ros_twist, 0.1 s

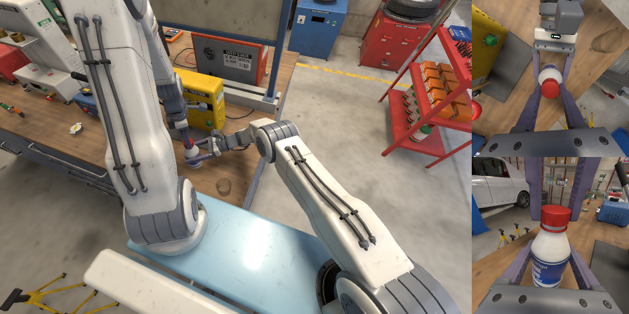R 562 370 74, -48 84 -26, 87 50 0, 63. L 570 355 152, 0 0 -100, -76 -66 0, 36. Camera 226 26 707, 52 20 -83, 36 -93 0

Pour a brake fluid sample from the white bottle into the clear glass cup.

right_twist: {linear: {x: 0.000, y: 0.000, z: 0.000}, angular: {x: 0.00, y: 0.00, z: 0.00}}
right_gripper: {position: 0.057}
left_twist: {linear: {x: 0.000, y: 0.000, z: 0.000}, angular: {x: -0.01, y: 0.01, z: 2.06}}
left_gripper: {position: 0.026}
